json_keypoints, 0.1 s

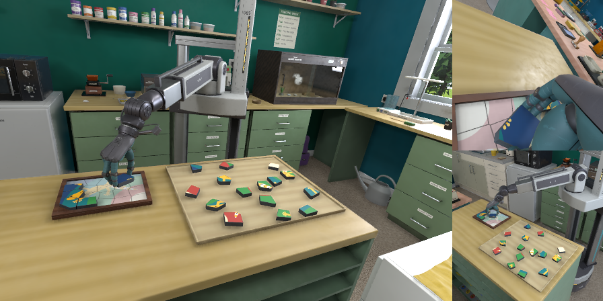R 704 -193 71, -1 1 -100, 93 -36 -1, 52, tips 15 13 122, 24 81 123, 6 79 123, -8 28 65, -17 31 56. Base. Camera 1405 136 490, -92 0 -38, -4 100 9
{"arm": {"points": [705.5, -194.2, 191.0, 670.9, -180.4, 71.4, 738.0, -206.3, 70.7], "thumb": [14.9, 13.3, 122.1], "index": [23.8, 81.4, 123.3], "middle": [6.5, 79.0, 123.1], "ring": [-7.9, 28.4, 64.7], "little": [-16.9, 31.0, 56.3]}, "base": [0.0, 0.0, 0.000]}

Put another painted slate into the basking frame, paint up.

{"arm": {"points": [701.9, -240.0, 191.2, 676.2, -225.4, 71.5, 725.1, -254.5, 70.9], "thumb": [15.3, 24.4, 120.3], "index": [23.4, 76.3, 123.3], "middle": [6.3, 71.9, 121.8], "ring": [-8.0, 28.4, 63.4], "little": [-16.1, 30.3, 57.4]}, "base": [0.1, 0.1, 0.000]}
